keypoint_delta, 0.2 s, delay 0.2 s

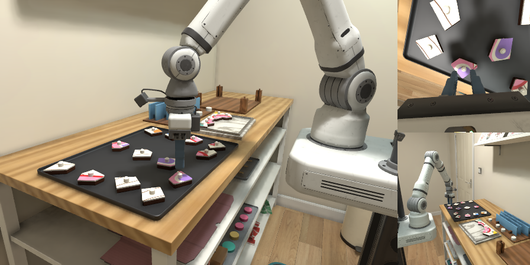R -36 256 563, 1 100 0, -5 0 100, 26. Base. Camera 1200, 1 31 95, 100 -4 0

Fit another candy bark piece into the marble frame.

R500507500500500500500500500 B500500500
